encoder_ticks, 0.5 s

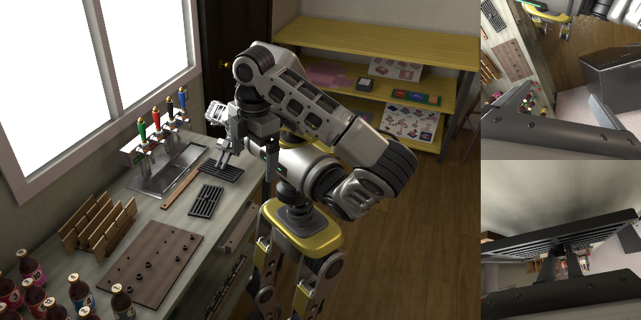R joints -25 69 -115 48 83 101 5, -42 -553 59, 72 33 -61, -41 91 0, 19. L joints 154 32 -99 89 -33 115 -114, 280 136 643, 0 0 -100, 0 100 0, 110. Torso joints 487. Base. Camera 665 661 1124, -45 -67 -59, -82 57 -1
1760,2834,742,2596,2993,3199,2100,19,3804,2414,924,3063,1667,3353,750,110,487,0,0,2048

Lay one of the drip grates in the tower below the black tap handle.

1726,2864,804,2642,3143,3152,2259,0,3804,2414,924,3064,1667,3353,750,110,487,0,0,2048
